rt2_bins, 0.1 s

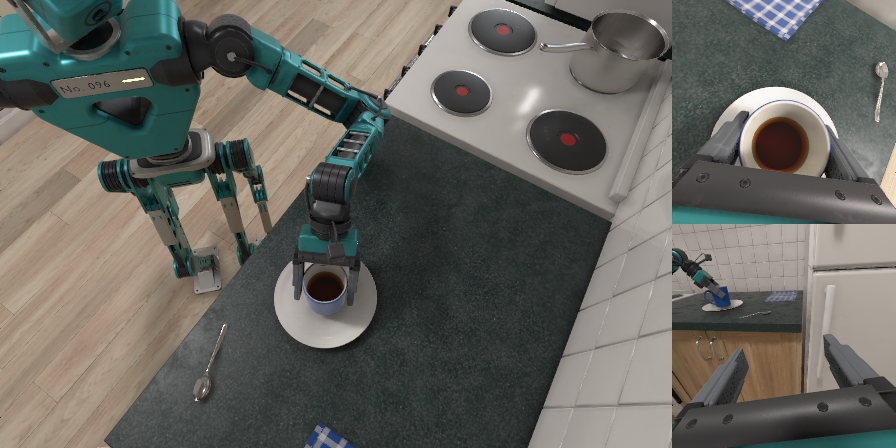R 412 -323 103, 59 80 -12, 81 -58 13, 94. L 493 308 78, 61 -20 -77, -32 -95 0, 84. Camera 691 279 775, -42 10 -90, 21 98 1

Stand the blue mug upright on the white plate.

0 128 128 128 128 128 128 0 128 128 125 128 128 128 54
